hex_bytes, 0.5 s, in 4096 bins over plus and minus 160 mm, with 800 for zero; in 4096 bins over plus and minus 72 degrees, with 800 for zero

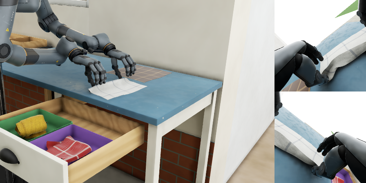R -155 372 1214, 32 91 -25, 72 -41 -56, 42, tips 17 18 123, 26 76 124, 6 76 125, -15 77 121. L -46 374 1360, 31 91 -26, -73 40 55, 40, tips 17 -18 124, 26 -75 124, 6 -76 124, -15 -76 121. Base. Camera 1213, 1 32 95, 100 -4 0

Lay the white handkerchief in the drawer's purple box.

80897159C99980A8027A980080080080080080080080080080080080080967A5906647F37F97B6800800800800800800800800800800800800800800800
